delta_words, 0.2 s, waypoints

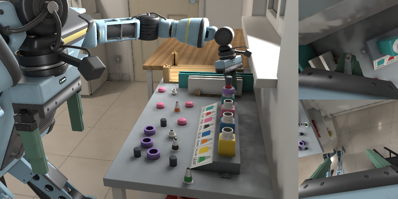R -155 245 398, 0 100 0, -23 0 -97, 110. L 308 454 1089, 15 97 -19, -77 0 -63, 18. Base. Camera 515, -2 41 91, 100 5 0

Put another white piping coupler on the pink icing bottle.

R right 0 L left 30 up 37 near 11 ccw 6 close 6
